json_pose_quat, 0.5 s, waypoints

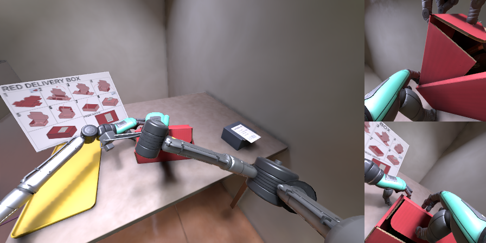R 537 16 962, 42 -1 -91, 91 -4 42, 44, tips 15 17 125, 24 76 126, 6 76 125, -10 40 66, -22 39 59. L 663 88 862, 33 -47 -82, -48 66 -57, 62, tips 15 -8 124, 23 -85 126, 7 -86 126, -10 -40 66, -22 -39 59. Base. Head -10 26. Camera 166 -16 1272, 80 -16 -58, -17 -98 3
{"right": {"position": [0.537, 0.016, 0.962], "rotation": [0.154, 0.705, 0.676, 0.151], "gripper": 0.044, "thumb": [0.015, 0.017, 0.125], "index": [0.024, 0.076, 0.126], "middle": [0.006, 0.076, 0.125], "ring": [-0.010, 0.040, 0.066], "little": [-0.022, 0.039, 0.059]}, "left": {"position": [0.663, 0.088, 0.862], "rotation": [0.089, -0.294, 0.907, -0.287], "gripper": 0.062, "thumb": [0.015, -0.008, 0.124], "index": [0.023, -0.085, 0.126], "middle": [0.007, -0.086, 0.126], "ring": [-0.010, -0.040, 0.066], "little": [-0.022, -0.039, 0.059]}, "base": [0.000, 0.000, 0.000], "head": [-0.178, 0.448]}

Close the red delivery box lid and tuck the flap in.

{"right": {"position": [0.539, 0.016, 0.944], "rotation": [0.186, 0.697, 0.669, 0.179], "gripper": 0.041, "thumb": [0.014, 0.021, 0.125], "middle": [0.006, 0.077, 0.125], "ring": [-0.010, 0.040, 0.065], "little": [-0.021, 0.039, 0.058]}, "left": {"position": [0.664, 0.087, 0.861], "thumb": [0.016, -0.008, 0.124], "index": [0.024, -0.084, 0.126], "middle": [0.006, -0.085, 0.126], "ring": [-0.010, -0.039, 0.066], "little": [-0.021, -0.039, 0.059]}, "head": [-0.175, 0.450]}
